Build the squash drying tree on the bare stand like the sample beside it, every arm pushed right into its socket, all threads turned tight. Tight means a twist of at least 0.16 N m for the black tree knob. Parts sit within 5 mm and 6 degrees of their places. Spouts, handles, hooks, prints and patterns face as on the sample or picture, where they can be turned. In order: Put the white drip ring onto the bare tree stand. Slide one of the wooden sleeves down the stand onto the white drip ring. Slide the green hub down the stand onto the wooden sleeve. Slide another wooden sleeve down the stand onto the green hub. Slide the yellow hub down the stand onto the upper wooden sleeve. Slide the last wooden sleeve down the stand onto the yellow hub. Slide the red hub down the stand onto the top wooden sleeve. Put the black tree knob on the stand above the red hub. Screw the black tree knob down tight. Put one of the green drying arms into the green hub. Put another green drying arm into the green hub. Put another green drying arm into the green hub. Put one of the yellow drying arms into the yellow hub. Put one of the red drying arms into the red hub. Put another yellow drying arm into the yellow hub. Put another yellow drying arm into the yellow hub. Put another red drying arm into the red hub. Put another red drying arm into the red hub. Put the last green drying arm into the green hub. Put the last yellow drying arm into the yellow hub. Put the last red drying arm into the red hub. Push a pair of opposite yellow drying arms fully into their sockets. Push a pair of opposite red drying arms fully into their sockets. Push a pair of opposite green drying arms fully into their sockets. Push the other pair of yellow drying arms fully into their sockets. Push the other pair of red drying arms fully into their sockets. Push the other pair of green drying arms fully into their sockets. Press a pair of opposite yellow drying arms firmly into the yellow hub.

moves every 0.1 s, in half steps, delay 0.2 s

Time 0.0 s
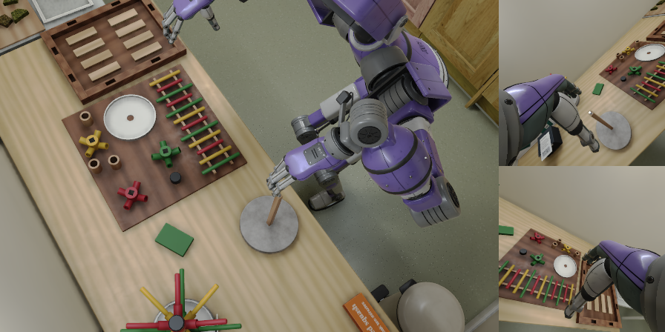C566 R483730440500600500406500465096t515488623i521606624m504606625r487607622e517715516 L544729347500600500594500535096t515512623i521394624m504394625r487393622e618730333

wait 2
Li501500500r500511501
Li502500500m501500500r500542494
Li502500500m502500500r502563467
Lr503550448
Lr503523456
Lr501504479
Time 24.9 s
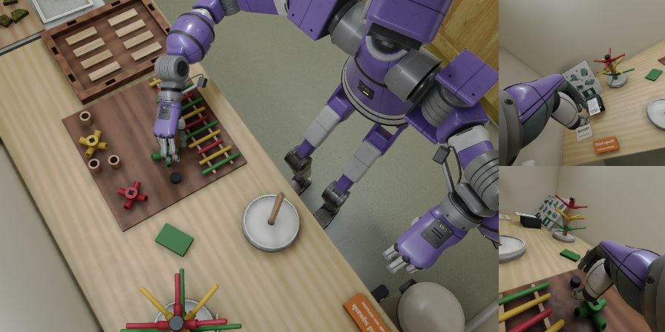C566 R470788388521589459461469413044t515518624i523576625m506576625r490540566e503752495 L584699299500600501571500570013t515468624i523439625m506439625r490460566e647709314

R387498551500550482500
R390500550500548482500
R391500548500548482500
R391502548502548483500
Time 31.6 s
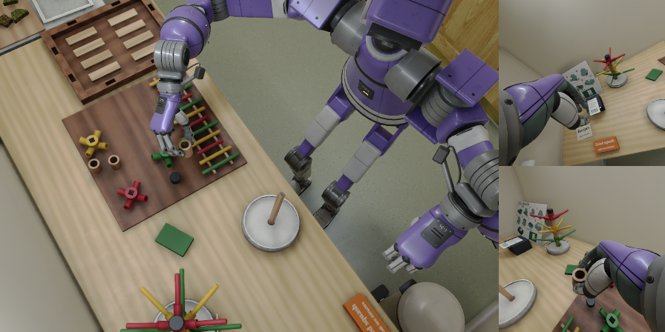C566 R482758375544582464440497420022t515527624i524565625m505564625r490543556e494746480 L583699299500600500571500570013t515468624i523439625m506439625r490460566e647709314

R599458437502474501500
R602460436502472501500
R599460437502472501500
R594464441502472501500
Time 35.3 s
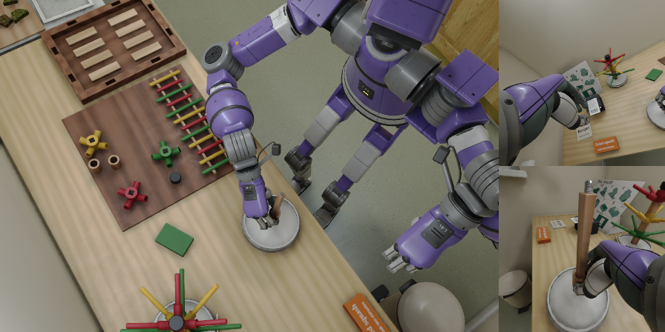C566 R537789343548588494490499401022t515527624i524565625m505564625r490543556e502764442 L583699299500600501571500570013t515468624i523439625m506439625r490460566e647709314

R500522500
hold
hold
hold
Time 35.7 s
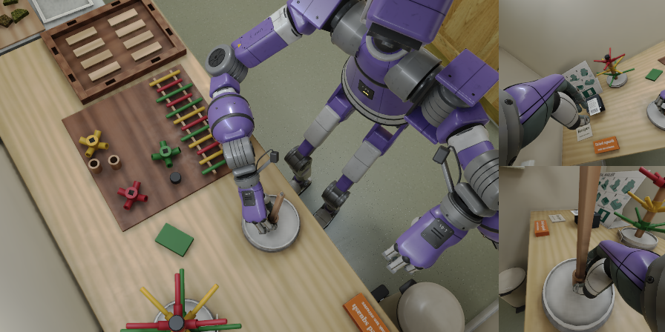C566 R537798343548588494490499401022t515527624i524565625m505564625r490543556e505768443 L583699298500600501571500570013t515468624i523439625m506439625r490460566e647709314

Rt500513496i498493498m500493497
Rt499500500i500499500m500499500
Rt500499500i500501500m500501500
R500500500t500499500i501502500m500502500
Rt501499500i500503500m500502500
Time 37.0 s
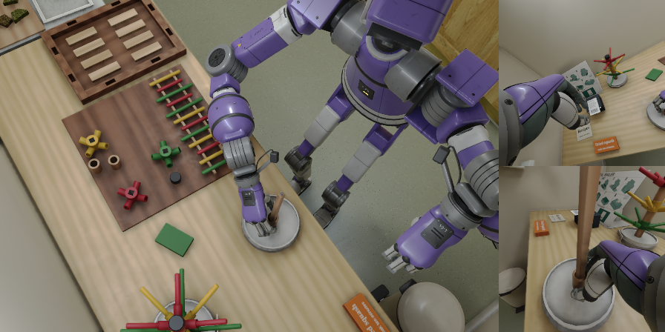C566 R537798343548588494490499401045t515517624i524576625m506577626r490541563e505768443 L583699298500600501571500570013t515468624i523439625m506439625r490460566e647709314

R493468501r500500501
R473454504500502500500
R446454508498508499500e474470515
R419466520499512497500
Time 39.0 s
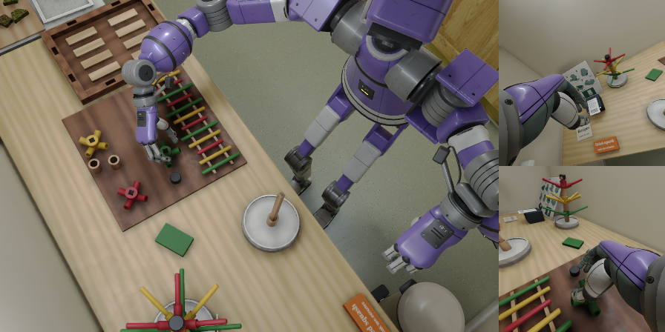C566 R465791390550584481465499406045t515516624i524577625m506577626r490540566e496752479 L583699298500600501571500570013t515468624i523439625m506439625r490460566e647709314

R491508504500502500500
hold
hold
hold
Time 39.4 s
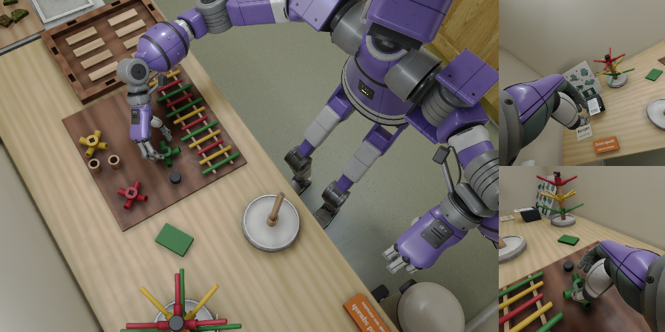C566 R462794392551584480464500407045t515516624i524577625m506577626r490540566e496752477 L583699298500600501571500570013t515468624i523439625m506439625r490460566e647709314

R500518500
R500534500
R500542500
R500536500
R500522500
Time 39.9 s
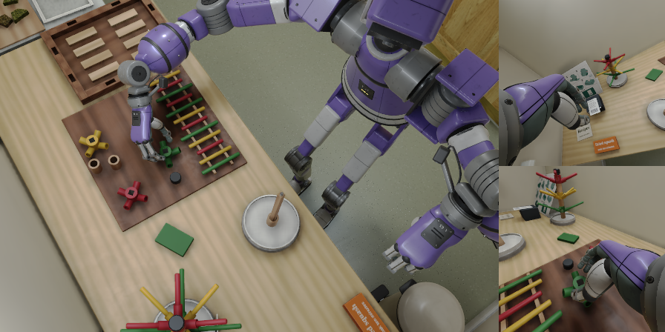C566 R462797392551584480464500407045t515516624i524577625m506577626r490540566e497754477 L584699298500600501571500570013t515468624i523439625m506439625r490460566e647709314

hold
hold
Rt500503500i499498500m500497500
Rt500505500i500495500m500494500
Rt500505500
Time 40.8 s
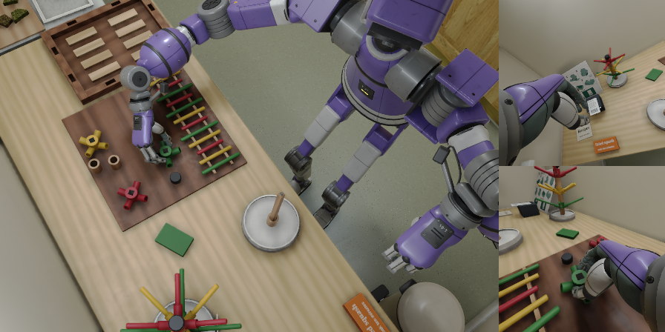C566 R462802392551584480464500407033t515522625i524571625m506569626r490540566e497756476 L583699298500600501571500570013t515468624i523439625m506439625r490460566e647709314

Ri500496500
Ri500495500
Rt500501500i500494500
Rt500507499i499498500m500496499
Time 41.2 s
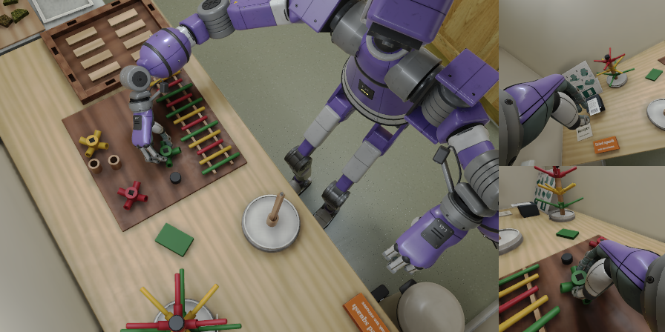C566 R462802392551584480464500407031t515521625i524567626m507568626r490540566e497756476 L584699298500600501571500570013t515468624i523439625m506439625r490460566e647709314

Rt501518496i498494498m499492497r500500498
Rt502528492i498489496m499488495r500500497
Rt503529491i498487495m499487495
R500498500i498485495m500487495r500500497
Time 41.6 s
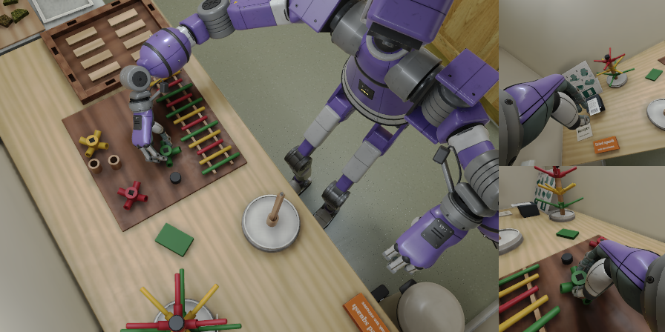C566 R462802392551584480464500407028t515523624i524565626m506566625r490541565e497756476 L584699299500600501571500570013t515468624i523439625m506439625r490460566e647709314

R500478500r500500497
R506454497
R529436479500496500500r500500497
R556428462497490501500
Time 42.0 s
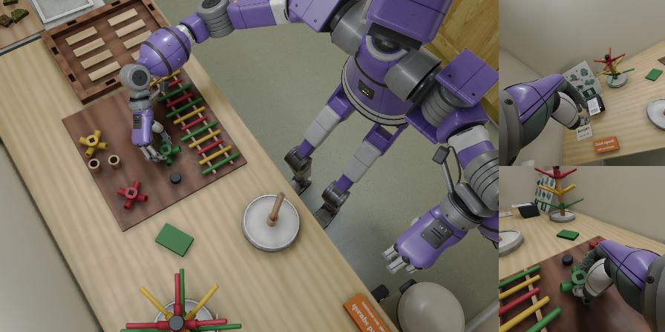C566 R462799392551584480464500407027t515524624i524565625m507566625r490541561e497755476 L583699298500600501571500570013t515468624i523439625m506439625r490460566e647709314

R574424451497488501500r500501497e491478504
R579422449497490501500
R583420446498490499500
R583420446498488499500t502528491r500501499
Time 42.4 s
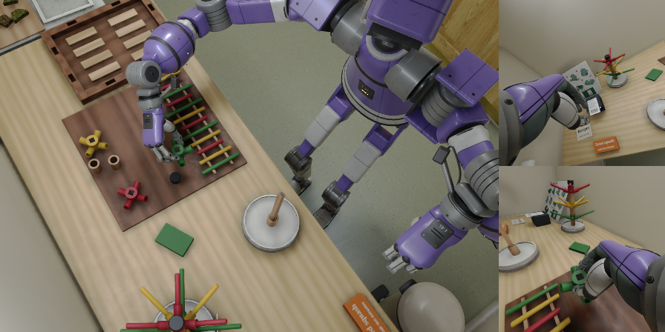C566 R474784384551584482470499405027t515524624i524565625m507566625r490541558e496751478 L583699298500600501571500570013t515468624i523439625m506439625r490460566e647709314

R581420446498488499500
R581420446497490501500
R580420447497490501500
R580420447500490500500
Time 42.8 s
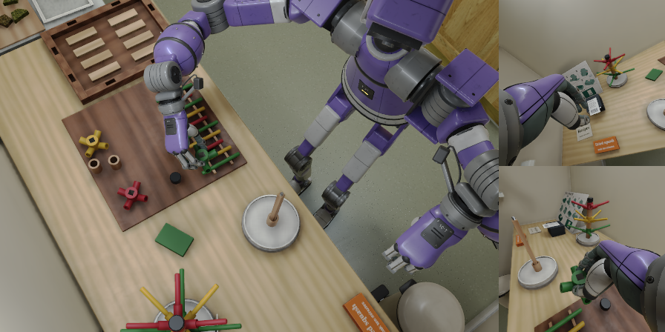C566 R491767373552584486477498403027t515524624i524565625m507566625r490542556e493748473 L583699298500600501571500570013t515468624i523439625m506439625r490460566e647709314

R581422446500490500500
R582426444500490500500
R585428441501488498500t502524493i498487496m499489496r499501499e495468416
R582436444501488498500t501521495i499489497m499490497
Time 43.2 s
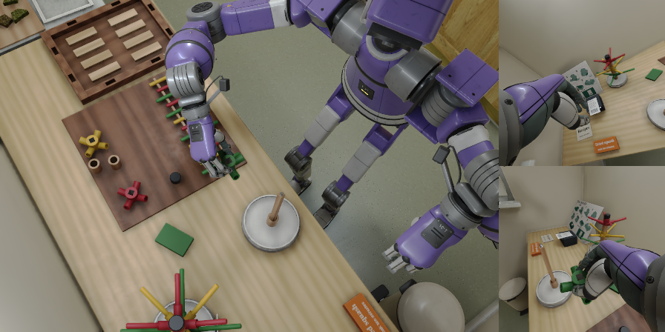C566 R509751362553584489484497401027t515524624i524565625m507566625r490542556e491745460 L583699299500600500571500570013t515468624i523439625m506439625r490460566e647709314

R579444445501488498500t501520495m499491497
R575462449501488498500
R565480455501488498500i498490497
R556496462503488499500
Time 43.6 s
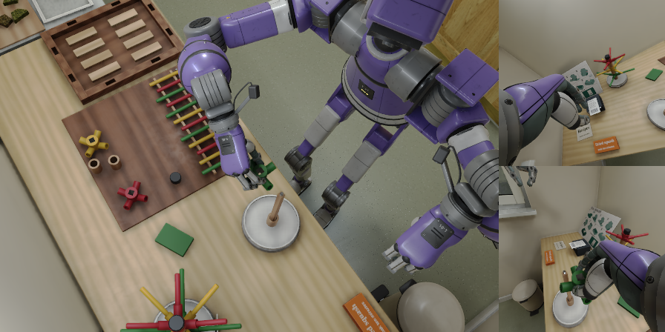C566 R526738350554584495493499400027t515523624i524565625m506566625r489543555e491738442 L584699298500600500571500570013t515468624i523439625m506439625r490460566e647709314

R539512473503488499500
R525522484500490500500
R510516494
R504506497
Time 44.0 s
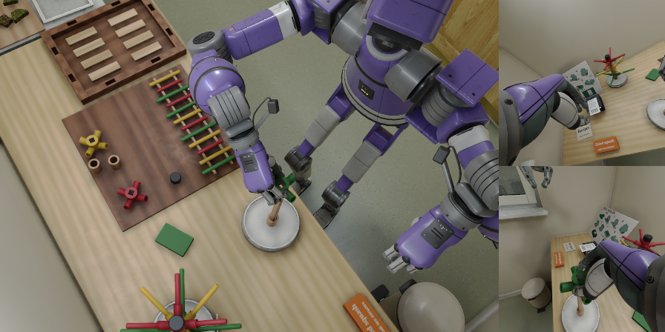C566 R536738343555584502502500400027t515523624i524565625m506566625r489543555e494736430 L584699298500600501571500570013t515468624i523439625m506439625r490460566e647709314

hold
hold
R500502500498496504500
R501506498494492506500
R501510498494492506500
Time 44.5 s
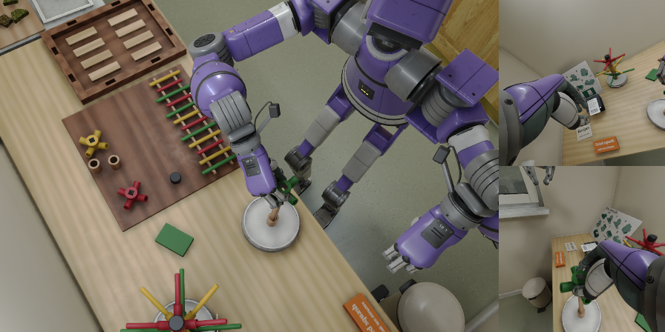C566 R537739343555584502503500400027t515523624i524565625m506566625r489543555e495738429 L584699298500600501571500570013t515468624i523439625m506439625r490460566e647709314

R500516500
R500516500
R500516500
R500514500
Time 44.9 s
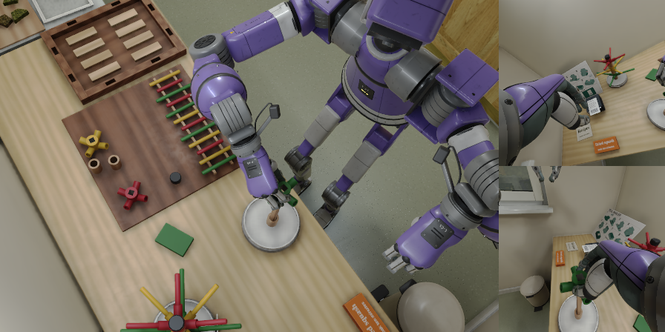C566 R537741342552586502508497400027t515523624i524565625m506566625r489543555e495739429 L584699298500600501571500570013t515468624i523439625m506439625r490460566e647709314

R500512500
hold
hold
hold
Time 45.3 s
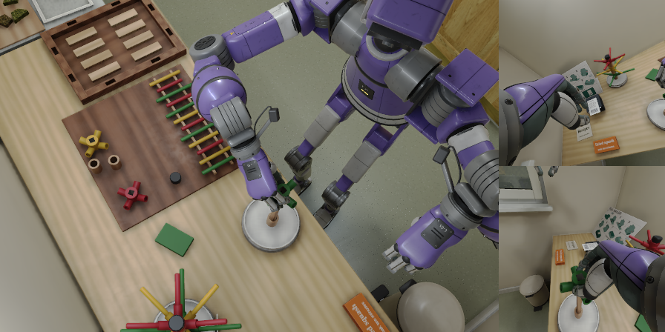C566 R537745342552586502508497400027t515523624i524565625m506566625r489543555e495741429 L583699298500600501571500570013t515468624i523439625m506439625r490460566e647709314

R500518500
R500540500
R500564500
R500578500500498500500e506536519
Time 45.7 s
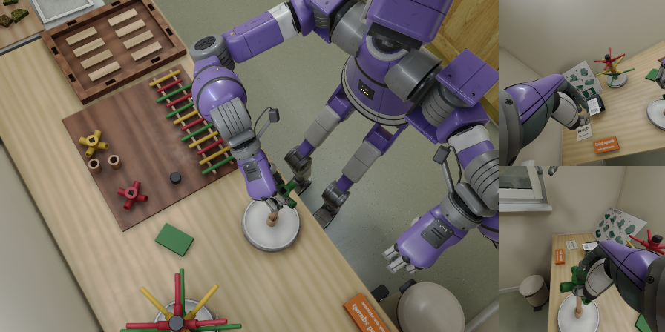C566 R537746342552586502508497400027t515523624i524565625m506566625r489543555e495741430 L584699298500600501571500570013t515468624i523439625m506439625r490460566e647709314

R500588500e508540520
R500586500500498500500e510540519
R500588500e511542517
R500586500500498500500
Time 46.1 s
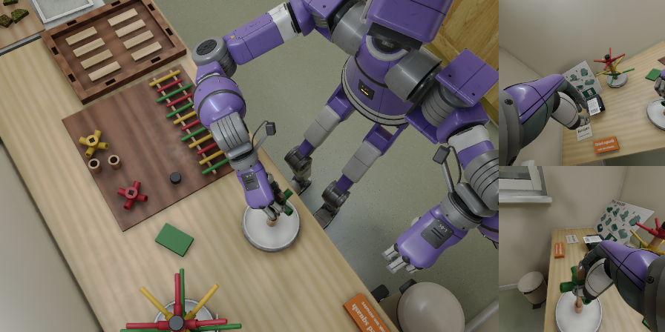C566 R537761342552586502509497400027t515523624i524565625m506566625r489543555e497749433 L583699298500600501571500570013t515468624i523439625m506439625r490460566e647709314

R500578500
R500564500
R500554500
R500540500500498500500
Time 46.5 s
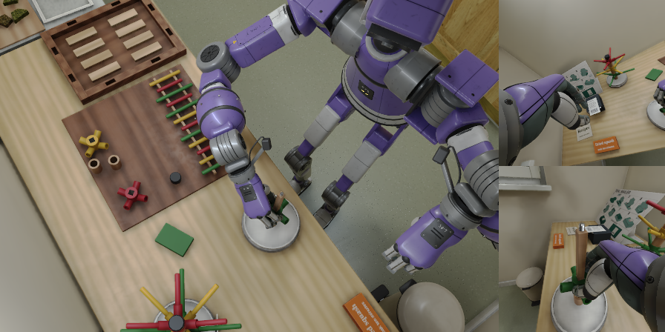C566 R538779342552586503510497401027t515523624i524565625m506566625r489543555e499757436 L583699298500600501571500570013t515468624i523439625m506439625r490460566e646709314

R500522500
hold
hold
Rt501516496i499492497m500493497
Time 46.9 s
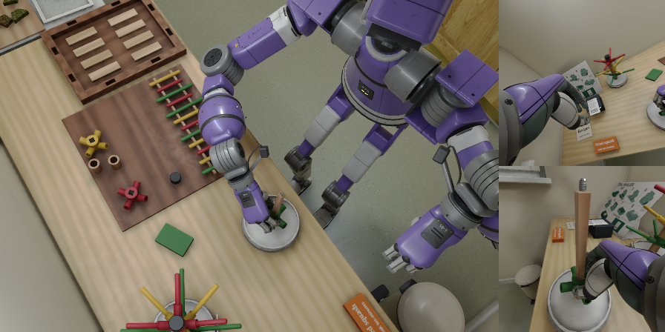C566 R538788342552585504511497401027t515523624i524565625m506566625r489543555e502761437 L583699298500600501571500570013t515468624i523439625m506439625r490460566e646709314

Rt500505499i500497499m500498499
Rt500499500i500501500m500501500
Rt500499500i500501500m500501500
Rt500499500i500502500m500502500
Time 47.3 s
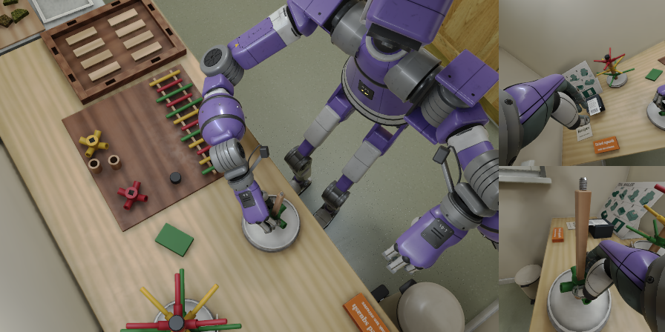C566 R538788342552586504511497401029t515522624i524566625m506567625r489543555e502761437 L583699298500600501571500570013t515468624i523439625m506439625r490460566e646709314

Rt500498500i500502500m500502500
Rt500495500i500507500m500507500r500499502
Rt500494500i500509500m500508500r500499505
Rt500498500i500507500
Rr501499505
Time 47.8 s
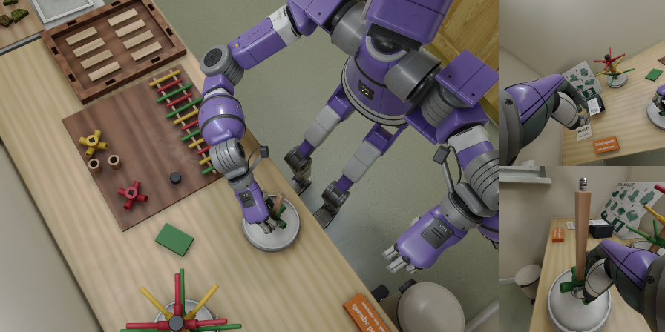C566 R538788342552586503511497401035t515519624i524569625m506570625r489543556e501761437 L583699298500600501571500570013t515468624i523439625m506439625r490460566e646709314

R500496500r501499505
R496478500
R487458500500504500500r500499503
R470454500500516500500r500499502
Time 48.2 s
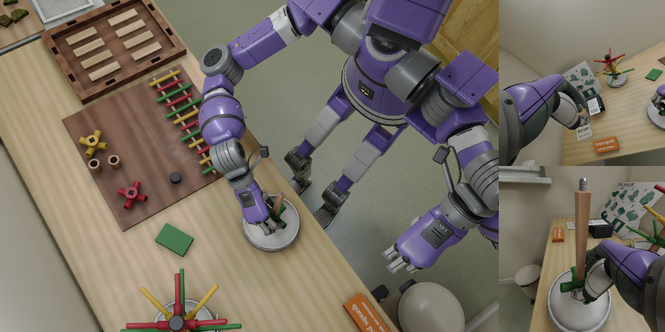C566 R538788342552586504511497401044t515517624i524576625m506576625r490541563e501761437 L583699298500600501571500570013t515468624i523439625m506439625r490460566e646709314

R453464500497532501500
R428484503497544501500
R405498509497552501500
R389506514496556500500
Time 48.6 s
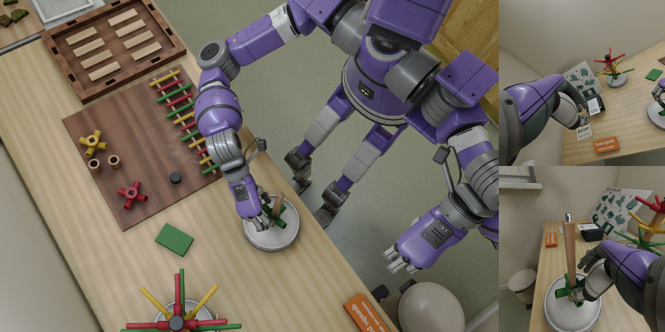C566 R532779342551586497499497400044t515517624i524576625m506576625r490540566e499758440 L584699298500600501571500570013t515468624i523439625m506439625r490460566e646709314

R386506519496556500500e491496561
R386508528496556498500e493494560
R389506534496556498500
R390508541496558498500
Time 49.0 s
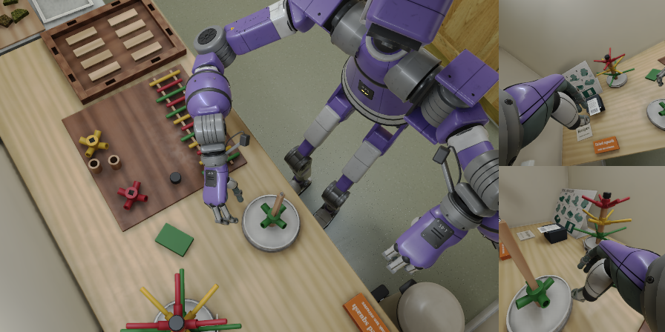C566 R509780344546585475461495408044t515517624i524576625m506576625r490540566e496757452 L583699299500600501571500570013t515468624i523439625m506439625r490460566e646709314

R393506543498556499500
R396506547499556497500
R396506551499556497500
R399508555499556497500
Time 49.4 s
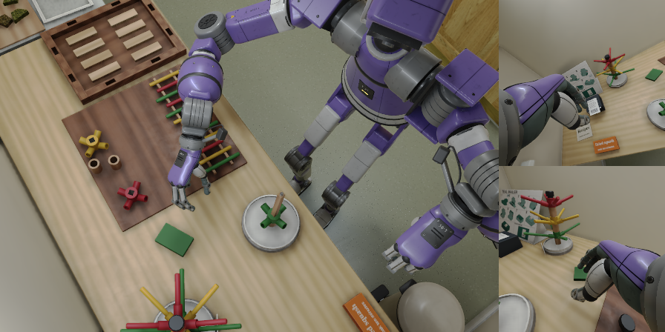C566 R486781351533584457427494432044t515517624i524576625m506576625r490540566e496757463 L583699299500600501571500570013t515468624i523439625m506439625r490460566e647709314

R401510559502556496500e501498523
R403512559502556496500e501498516
R403512559502556496500e502502508
R407516560502556496500e503506499
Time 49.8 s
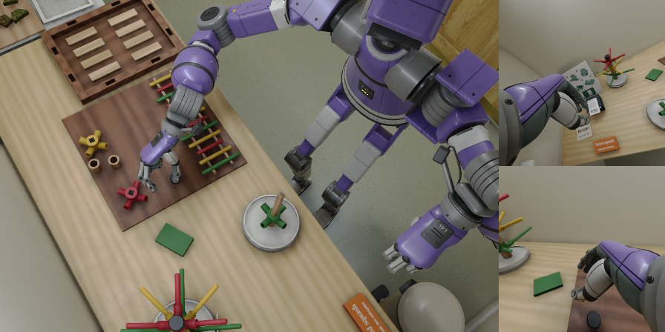C566 R463782363515583447406496467044t515517624i524576625m506576625r490540566e497757469 L584699299500600501571500570013t515468624i523439625m506439625r490460566e647709314

R410518559502556496500e502506492
R420524553504552497500e501506485
R435524542504544497500
R448526534503538499500
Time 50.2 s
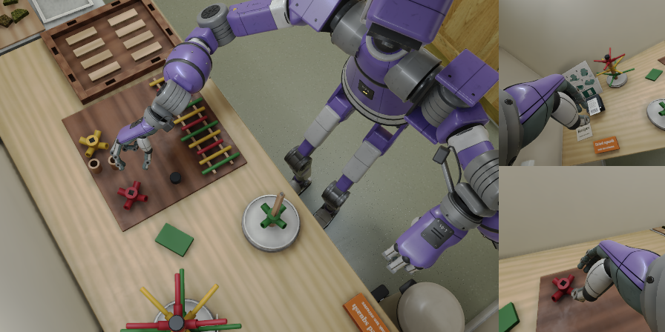C566 R442786376495584445400499507044t515517624i524576625m506576625r490540566e497758470 L584699299500600501571500570013t515468624i523439625m506439625r490460566e647709314

R460524524501532498500
R476520515501526498500
R487518507502520501500
R496512503502510501500
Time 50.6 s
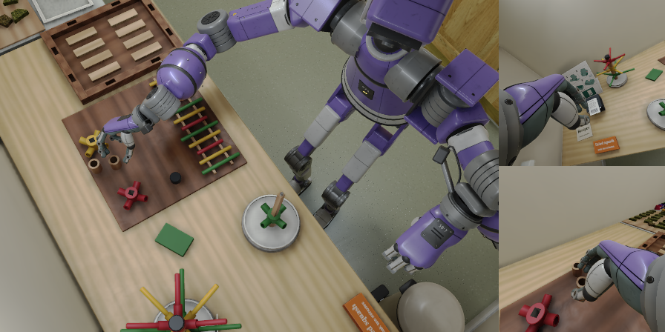C566 R430791384481585450406500535044t515517624i524576625m506576625r490540566e498760466 L583699298500600501571500570013t515468624i523439625m506439625r490460566e647709314

hold
R500500500
hold
R501502498
R499516497
